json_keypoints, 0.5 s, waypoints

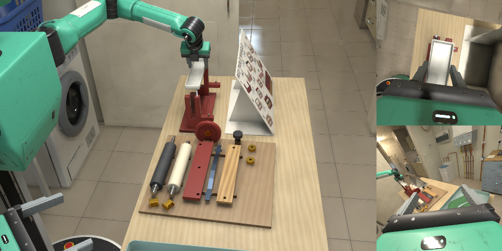R 430 -426 446, 69 71 -16, 70 -70 -11, 110. L 516 594 207, 0 40 -92, 100 -3 -1, 55. Base. Camera 737 -846 984, -15 79 -60, 99 14 -7
{"right": {"points": [347.6, -511.2, 465.2, 384.4, -380.4, 453.0, 475.5, -472.0, 438.3]}, "left": {"points": [515.9, 545.8, 316.6, 553.7, 592.8, 206.2, 478.5, 594.8, 206.9]}, "base": [0.0, 0.0, 0.000]}

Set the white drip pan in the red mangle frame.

{"right": {"points": [347.2, -511.2, 465.2, 384.0, -380.4, 453.0, 475.1, -471.9, 438.4]}, "left": {"points": [514.9, 544.8, 198.1, 548.1, 592.0, 88.1, 483.8, 593.7, 88.2]}, "base": [0.0, -0.2, 0.000]}
